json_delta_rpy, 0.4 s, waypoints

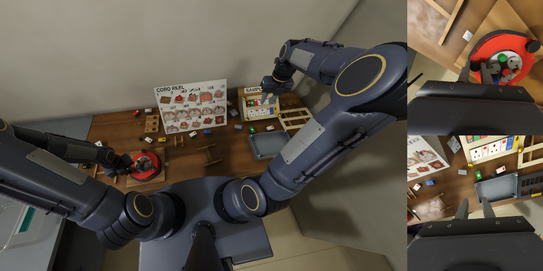R 442 -379 1116, 0 0 -100, -17 -99 0, 31. L 291 343 879, 0 0 -100, 53 -84 0, 23. Base. Camera 38 -11 1588, 49 -8 -87, -16 -99 0

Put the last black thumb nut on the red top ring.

{"right": {"position": {"x": 0.1, "y": 0.1, "z": 0.1}}, "left": {"position": {"x": 0.8, "y": 0.1, "z": -1.5}, "rotation": {"roll": -0.1, "pitch": -0.1, "yaw": -49.4}, "grip": 0.10}}
